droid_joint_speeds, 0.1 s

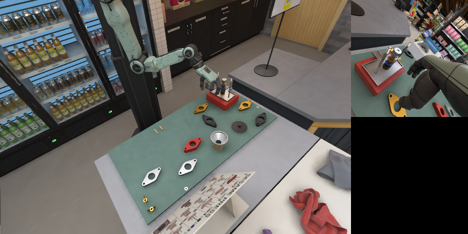R joints -61 3 109 -14 -77 17, 356 428 999, 3 -4 -100, 74 67 0, 74, tips 20 10 148, 30 103 150, 8 103 149, -13 49 80. Torso joints 829. Base. Camera 1157 55 1685, -68 12 -72, 27 96 -10

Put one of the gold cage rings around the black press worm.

[-0.02, -0.21, -0.21, -0.42, 0.20, 0.78, 0.36, 0.000, 0.000, 0.000, 0.000, 0.000, 0.000, 0.000, 0.000, 0.000, 0.000, 0.000, 0.000, 0.000, 0.000, 0.000, 0.00]
